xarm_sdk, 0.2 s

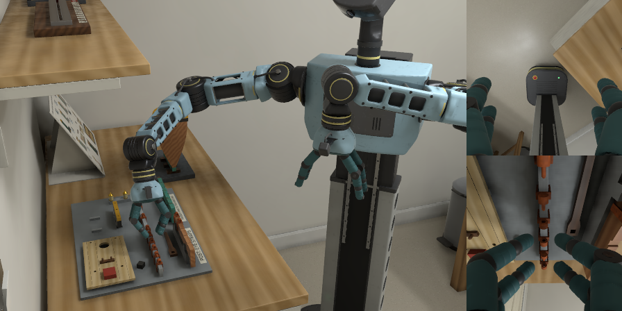R 503 -434 82, 26 26 -93, -71 71 0, 22, tips 18 -19 131, 19 19 131, -19 19 131, -19 -19 131. L 474 28 311, 0 0 -100, 0 -100 0, 112, tips 19 66 131, 19 -66 131, -19 -66 131, -19 66 131. Base. Camera 1444 268 822, -82 -40 -41, -44 90 -1
right.set_servo_cartesian([502.8, -433.6, 82.3, 179.9, 21.4, -135.2])
right.set_gripper_position(165)
right.move_thumb(18.2, -18.9, 131.3)
right.move_index(18.6, 19.0, 131.3)
right.move_middle(-18.6, 18.9, 130.6)
right.move_ring(-18.6, -19.2, 130.9)
left.set_servo_cartesian([473.6, 28.3, 311.0, -179.9, 0.1, 0.0])
left.set_gripper_position(850)
left.move_thumb(18.6, 66.1, 131.0)
left.move_index(18.6, -66.1, 131.0)
left.move_middle(-18.6, -66.1, 131.0)
left.move_ring(-18.6, 66.1, 131.0)
base.move(0.0, 0.0, 0.0)

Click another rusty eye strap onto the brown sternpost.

right.set_servo_cartesian([503.0, -434.2, 70.2, 180.0, 21.0, -135.2])
right.set_gripper_position(164)
right.move_index(18.6, 18.9, 131.3)
right.move_middle(-18.6, 19.0, 130.6)
right.move_ring(-18.6, -18.6, 130.8)
left.set_servo_cartesian([473.4, 28.4, 311.0, -179.9, 0.0, 0.0])
base.move(-0.1, 0.0, 0.0)
